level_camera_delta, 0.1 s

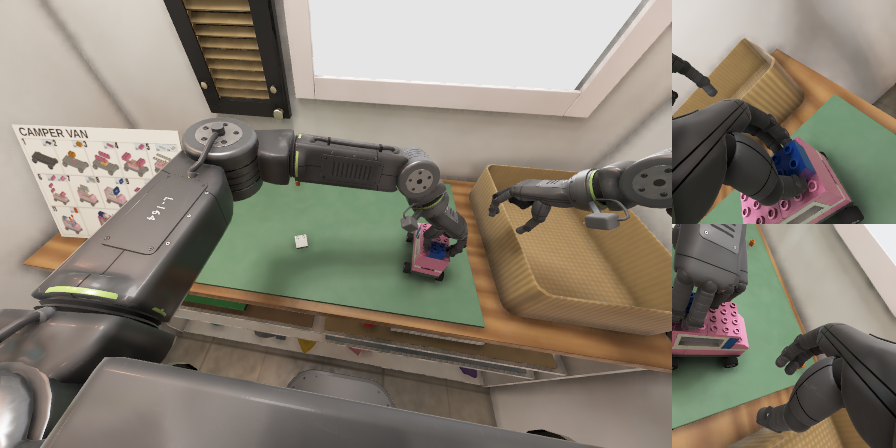R 356 356 297, 0 100 1, -53 0 85, 44, tips 12 11 105, 20 67 106, 6 67 105, -9 34 55, -18 33 50. L 221 412 260, 1 100 -4, -97 2 25, 25, tips 12 -18 104, 19 -56 105, 5 -57 104, -9 -36 47, -18 -35 42. Base. Head 8 51. Camera 539, 0 78 63, 100 0 0

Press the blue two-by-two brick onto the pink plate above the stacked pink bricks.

R501501501500500500499t500500500i500499500m500499500r500500500l500500500 L500503501500500501486r500500500l500501501 B500500500 E499500
